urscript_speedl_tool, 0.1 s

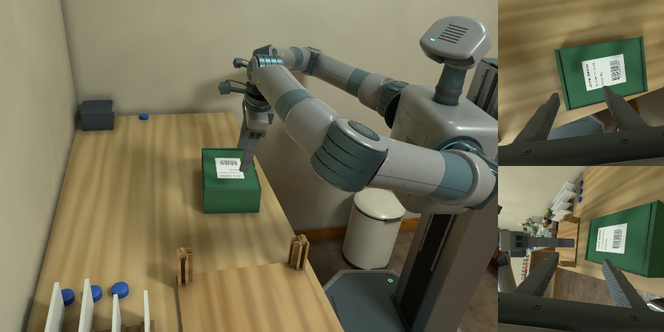R 40 502 1139, -16 44 -88, -6 89 46, 80. L 21 541 968, -14 97 20, -9 -22 97, 80. Base. Camera 711, 3 51 86, 100 -7 0

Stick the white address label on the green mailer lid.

speedl(in_tool([-0.039, -0.088, -0.016, 0.00, 0.00, 0.00]), a=5) # right
rq_move(86) # right
speedl(in_tool([-0.030, -0.147, -0.068, 0.03, -0.02, 0.00]), a=5) # left
rq_move(90) # left
set_base([0.000, 0.000, 0.00])
